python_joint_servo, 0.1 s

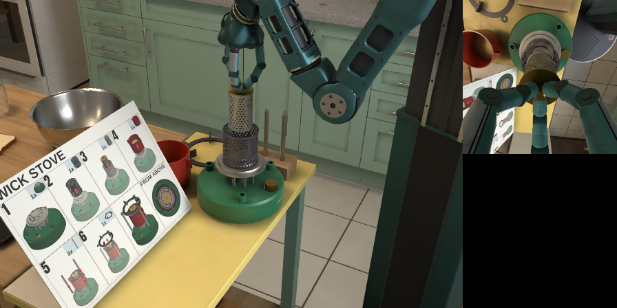R joints 64 17 131 -17 -110 -166, 214 -343 323, 0 0 -100, -2 100 0, 7, tips 0 -11 152, 11 6 152, -11 6 152. Torso joints 830. Base. Camera 903 501 817, -52 -67 -53, -78 62 -1
arm.servo_j([1.118, 0.300, 2.290, -0.291, -1.922, -2.901])
arm.gripper.move(0.007)
arm.move_thumb(0.000, -0.011, 0.152)
arm.move_index(0.011, 0.006, 0.152)
arm.move_middle(-0.011, 0.006, 0.152)
torso.move(0.830)
base.move(0.000, 0.000, 0.000)

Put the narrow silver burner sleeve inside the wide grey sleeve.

arm.servo_j([1.114, 0.271, 2.266, -0.289, -1.872, -2.883])
arm.gripper.move(0.011)
arm.move_thumb(0.000, 0.009, 0.140)
arm.move_index(-0.014, -0.008, 0.133)
arm.move_middle(0.015, -0.008, 0.133)
